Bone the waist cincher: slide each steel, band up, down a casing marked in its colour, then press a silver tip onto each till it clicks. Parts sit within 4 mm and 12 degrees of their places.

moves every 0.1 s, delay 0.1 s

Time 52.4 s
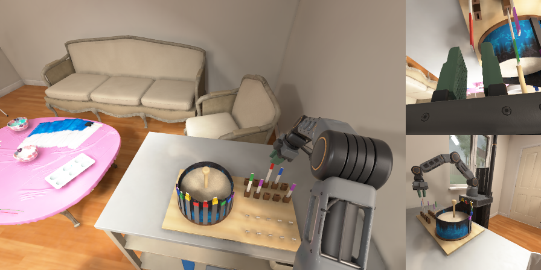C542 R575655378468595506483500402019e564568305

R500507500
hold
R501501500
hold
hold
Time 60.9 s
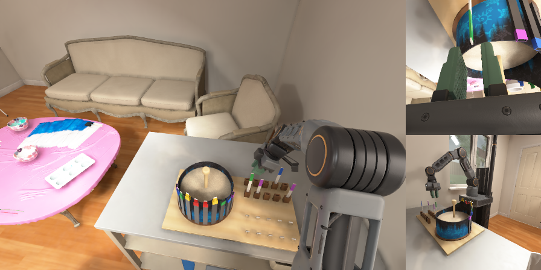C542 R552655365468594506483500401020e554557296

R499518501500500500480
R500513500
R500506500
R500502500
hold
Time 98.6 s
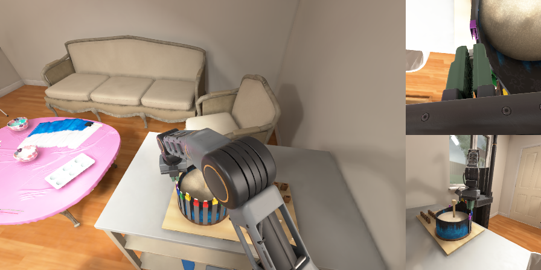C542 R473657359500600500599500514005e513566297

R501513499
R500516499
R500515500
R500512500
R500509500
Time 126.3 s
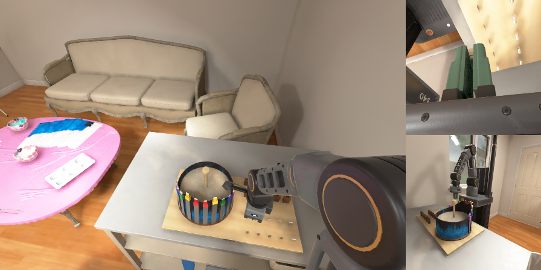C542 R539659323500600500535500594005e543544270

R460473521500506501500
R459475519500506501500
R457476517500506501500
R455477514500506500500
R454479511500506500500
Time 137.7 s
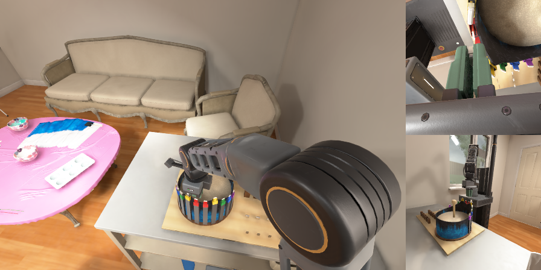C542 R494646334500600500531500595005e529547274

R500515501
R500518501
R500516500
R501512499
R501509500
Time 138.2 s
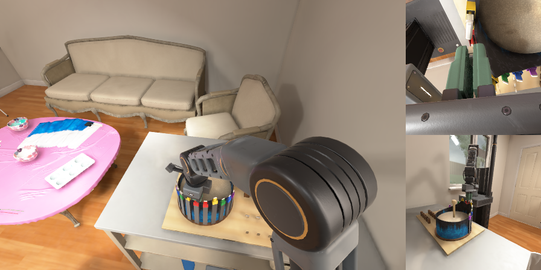C542 R494653334500600500531500595005e527549278

R500505500
R500502500
hold
hold
R500506500
R500511500
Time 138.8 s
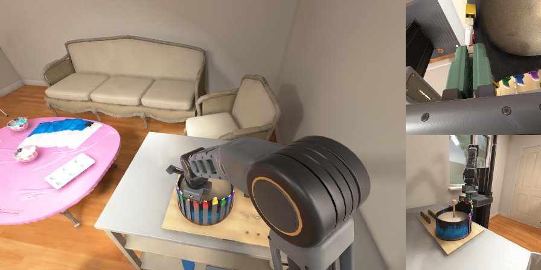C542 R494654334500600500531500595005e527549279

R500510500
hold
hold
R500503500500501500515
R500501500
R500500500
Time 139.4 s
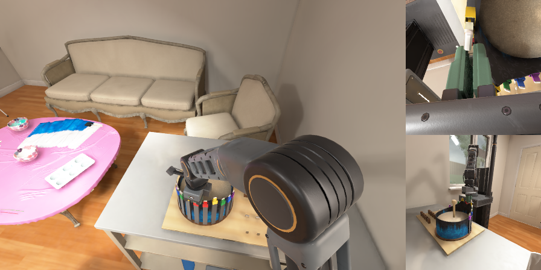C542 R494656334500600501531500595005e526550280

hold
hold
hold
hold
hold
R500490500
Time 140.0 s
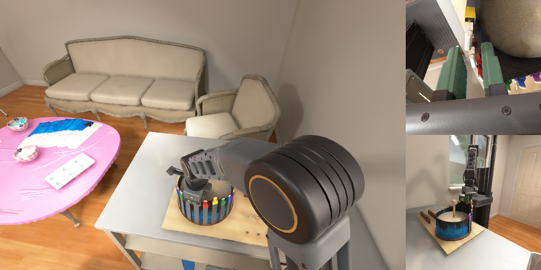C542 R494656334500600500532500595020e526550280

R501479500
R507474503500499500500
R515476508
R527484515499498500500
R537492519500498500500
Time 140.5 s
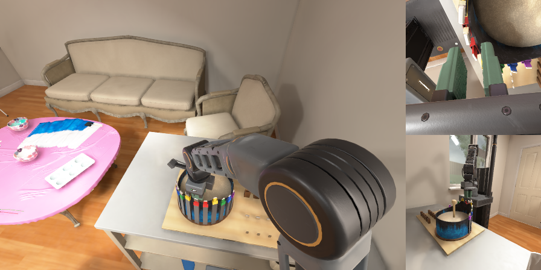C542 R497647336500600501531500595020e530547275

R545501519500498500500
R549508515500497499500
R551515509500497499500
R550520504501497499500
R546526498501497499500
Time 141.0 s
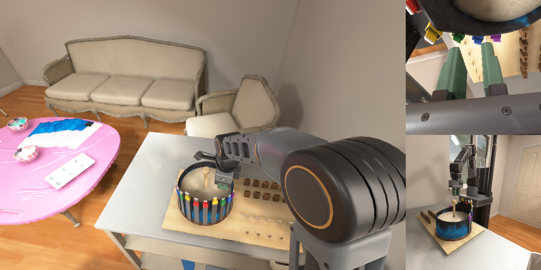C542 R521648344500600500526500597020e537547278

R542532494500497499500
R536539492500497500500
R530544491500498500500
R523548492500498499500
R516549494500497499500
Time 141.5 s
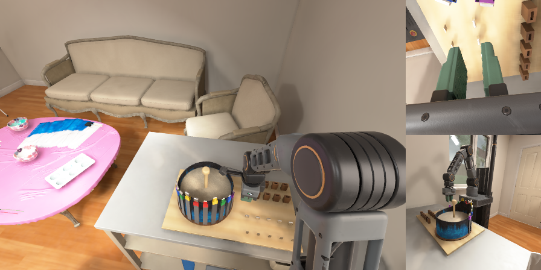C542 R541666341499600500521500598020e543551287

R510546497
R506541498
R503531499501499500500
R501520500
R500509500
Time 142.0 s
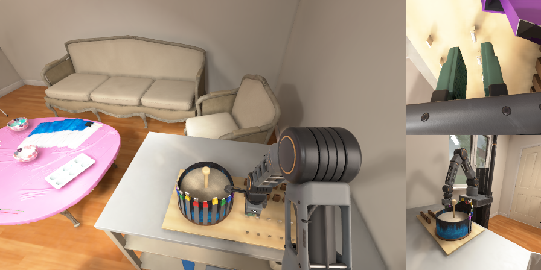C542 R547688339500600500518500598020e546562302

hold
hold
R500507499
R500515499
R500519500
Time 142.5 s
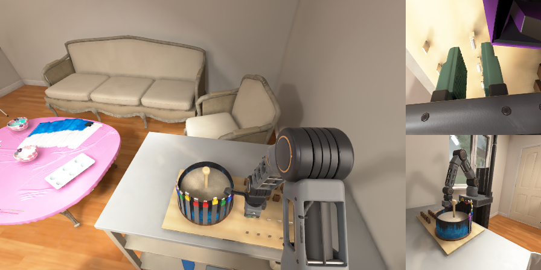C542 R547692339500600500518500598020e546564305

R500517500500500499480
R501512500
R500506500500500500500
R500502500
hold
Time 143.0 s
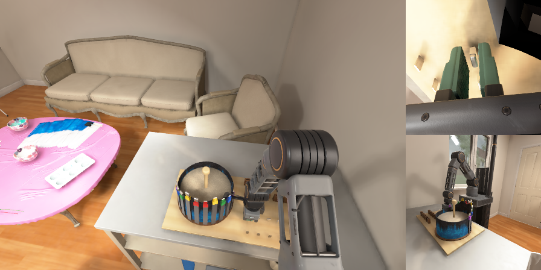C542 R547699338500600500518500598010e546570310

hold
hold
hold
R500490500
R500477499
R499463499500499500500
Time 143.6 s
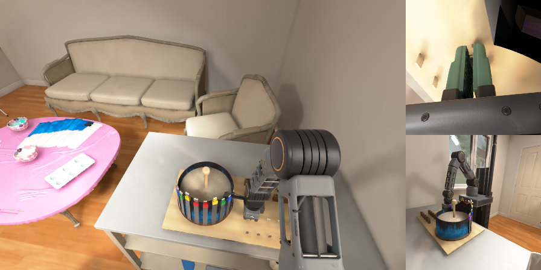C542 R547697338500600500518500598005e546569309

R497454500500498500500
R494449500499498500500
R492448499499497500500
R487449498500497500500
R482450497500497500500
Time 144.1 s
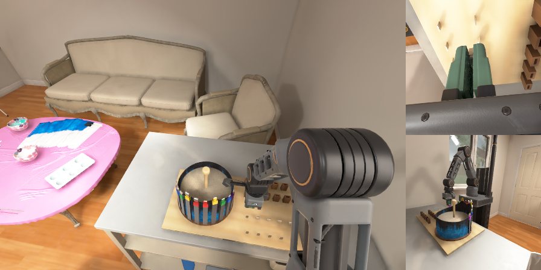C542 R544671338500600500514500599005e544553291

R475453496499497501500
R469458496499497501500
R461466495500497500500
R455474494500497500500
R451481493499497501500
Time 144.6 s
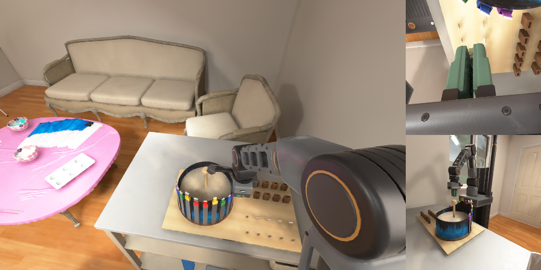C542 R528649336501600501508499600005e540545273

R450486493499497501500
R453491494500497501500
R459496495
R472504496
R484509498
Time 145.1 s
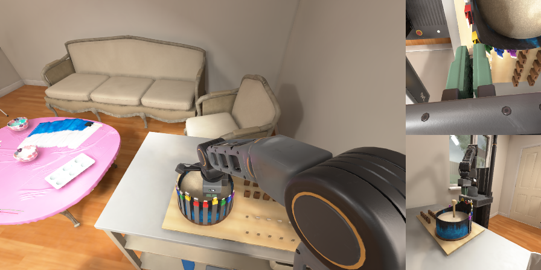C542 R505644333500600500504500600005e535545270

R494507499
R499502500500499500500
R500500500
hold
hold
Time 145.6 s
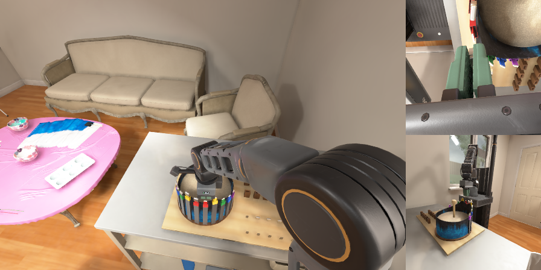C542 R502646332500600500503500600005e533546272

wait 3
R500507500
R500514500
R500516500
R501514500
R501512500
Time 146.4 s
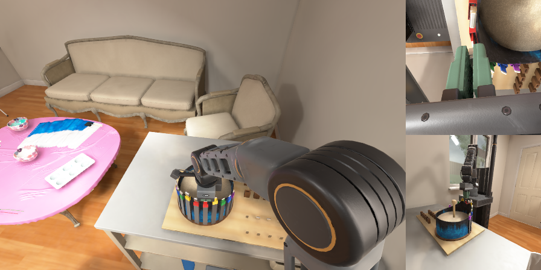C542 R502651332500600500503500600005e531547274

R500509500
R500505500
hold
hold
R500506500
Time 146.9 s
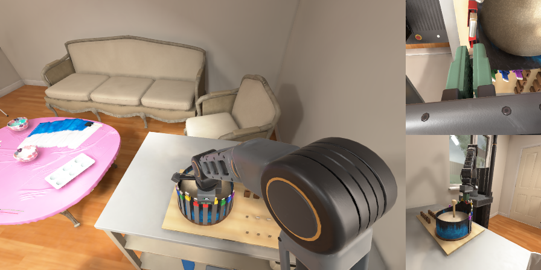C542 R502654333500600500503500600005e530548277

R500511500
hold
R500505500
R500505499
hold
R500505499499500500515
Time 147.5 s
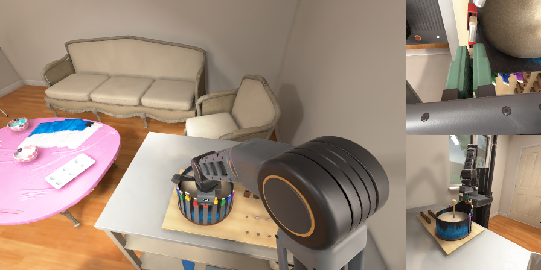C542 R502656333500600501503499600005e530548278

R500503500
R500501500
R500500500
hold
hold
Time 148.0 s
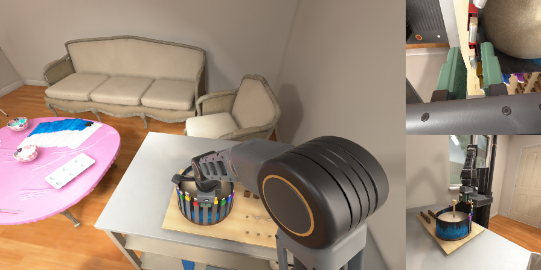C542 R502656332500600500503500600020e530548278

hold
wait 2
R501490500
R501479500
R503466500500501500500
R506461500
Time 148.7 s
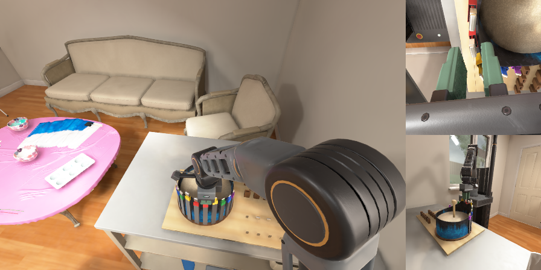C542 R502650332500600500503500600020e531547275

R511466500500501500500
R517477501500502500500
R525492503
R532507504500502500500
R537522504500502500500
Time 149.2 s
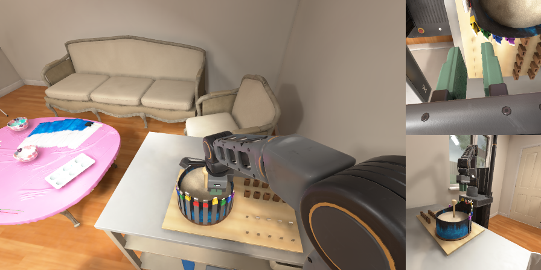C542 R512638333500600500506500600020e537544266

R538532503500502499500
R537537503500503499500
R535538503500503499500
R535539503500503500500
R535539504501503500500
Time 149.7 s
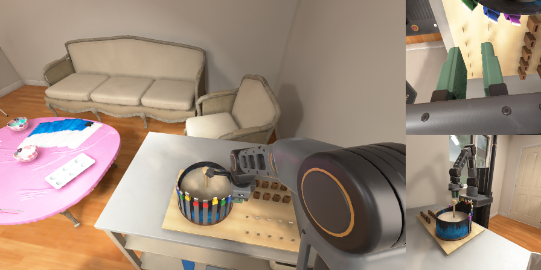C542 R531656335500600499511501599020e540546274

R535539503
R535539503500502499500
R535539503500503499500
R534538504
R528536503501502499500
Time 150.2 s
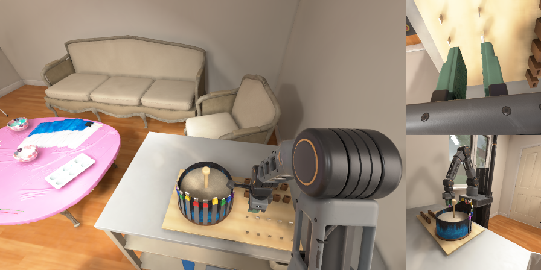C542 R549677336500600499516501599020e546553291

R521534502
R512527502
R505518501500501500500
R501509500
hold
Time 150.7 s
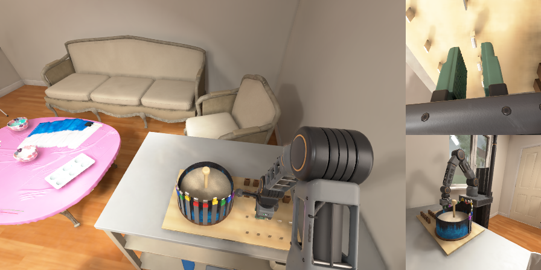C542 R557691337500600500518500598020e552563303

hold
hold
R500507500
R500514500
R500518500
R500517499500500500480
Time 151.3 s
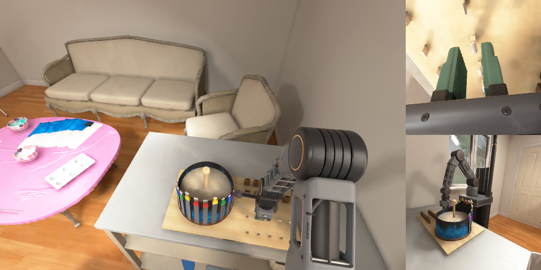C542 R557694337500600500518500598020e552565306

R500512500
R501506500
R500502500
hold
hold
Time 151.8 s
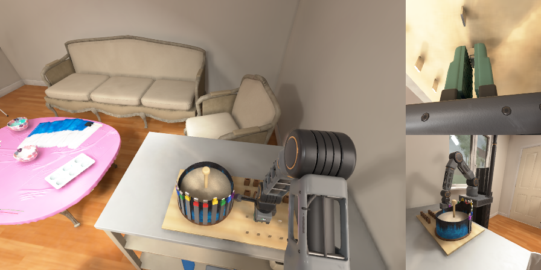C542 R557699337500600500518500598006e553569309

hold
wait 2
R500490499
R500479499500499500500
R498466500500497500500
R495457500500495500500
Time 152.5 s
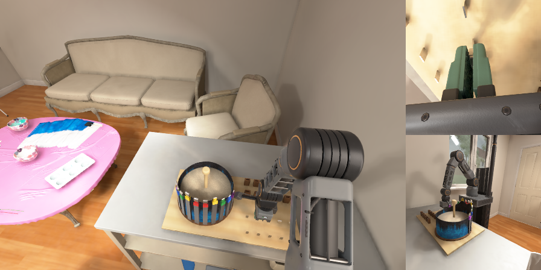C542 R557693336500600500517500599005e552566306

R491452500500494500500
R486451498500492500500
R480453498499491500500
R474456498499491500500
R468461498500491500500
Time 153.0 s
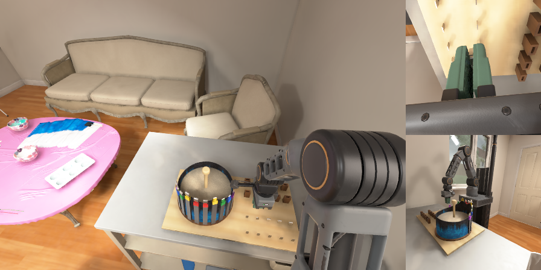C542 R550668336501600500503500600005e547551288

R463464497500491501500
R459469497499490501500
R457472497499490501500
R455474497500491500500
R455475496500492500500
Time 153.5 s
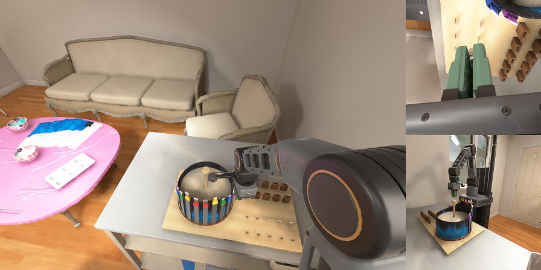C542 R529651334501600500486500599005e541545273

R459479497500493501500
R465483498500495501500
R475491498499497501500
R484499499
R492502500
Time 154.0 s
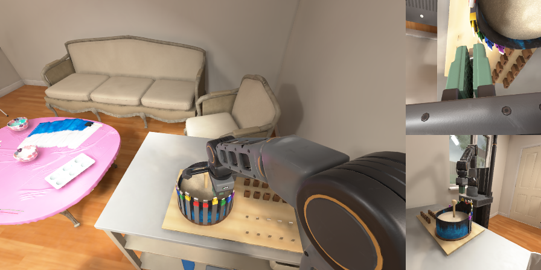C542 R512642333500600500476500597005e537544268

R497501500
hold
hold
hold
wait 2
R500507500
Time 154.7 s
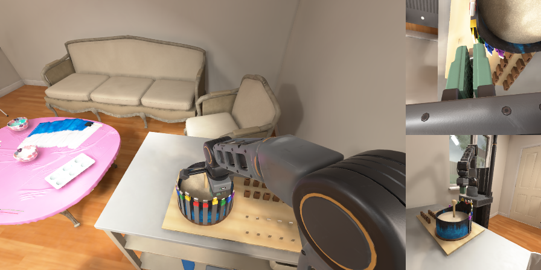C542 R510642333500600500476500597005e536544269

R500513500
R500516500
R500515500
R501512500
R500509500
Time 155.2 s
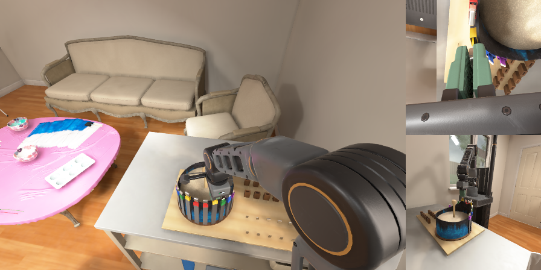C542 R510649333500600500476500597005e535545272

R500505500
hold
hold
R500507500
R500511500
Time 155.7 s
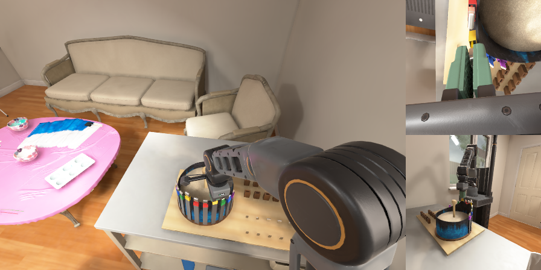C542 R510651333500600500476500597005e534546274

R500510499
hold
hold
hold
R500503499500499500515
R500501500
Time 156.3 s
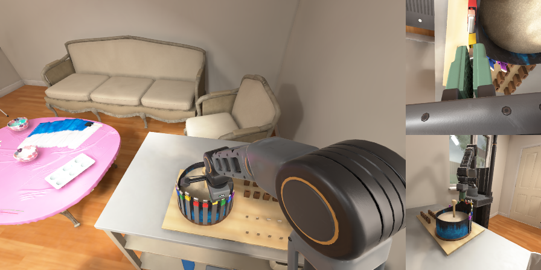C542 R510652334500600500476500597005e534546275

R500500500
hold
hold
hold
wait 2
R500490500
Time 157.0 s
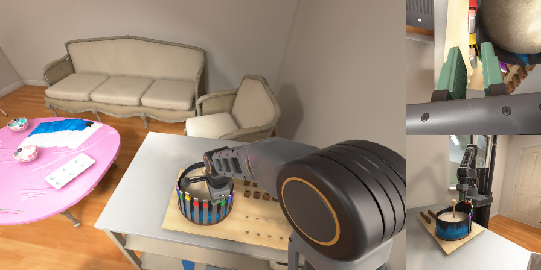C542 R510652333500600500476500597020e534546274

R502482500500501500500
R511484500500502500500
R521494500500503500500
R533509501500505500500
R541522501500507500500
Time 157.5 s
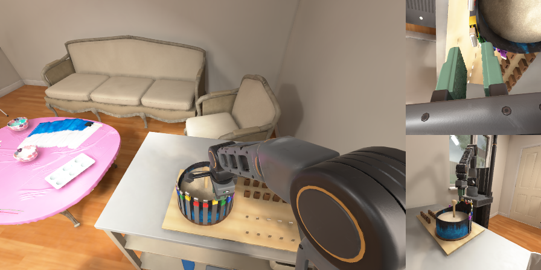C542 R515647333500600500478500598020e537545270

R544530502500508499500
R544533502500509499500
R544534501500510499500
R544534501500510500500
R544534501500510500500
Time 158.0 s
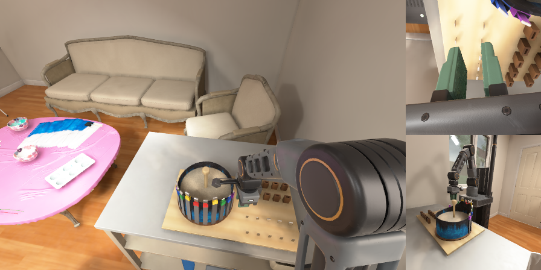C542 R537662334500600500493500600020e542547279

R544534502500510499500
R544534502500510499500
R543534501500509499500
R539532501501508499500
R533529501501506499500
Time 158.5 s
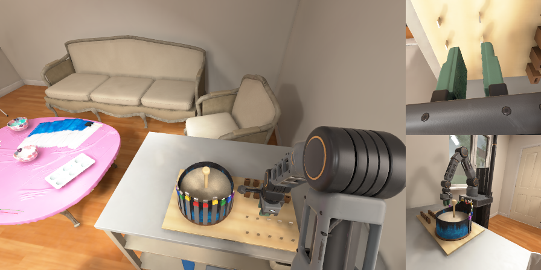C542 R560680334500600499511501599020e552556294

R522524501
R512518501500502500500
R505509501
hold
R500500500
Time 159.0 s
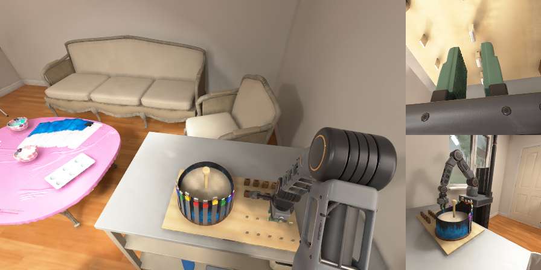C542 R570691334500600500518500598020e560563302

hold
R499502500
R499508499
R500514499
R500517500
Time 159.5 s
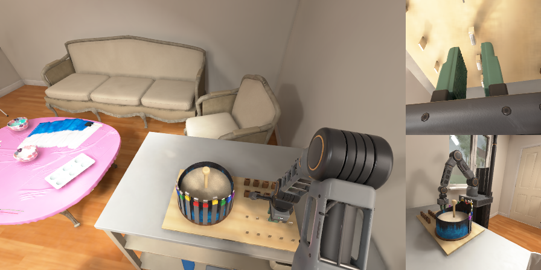C542 R570693334500600500518500598020e560564303

R500517500500500500480
R500512500
R500506500
R500502500
hold
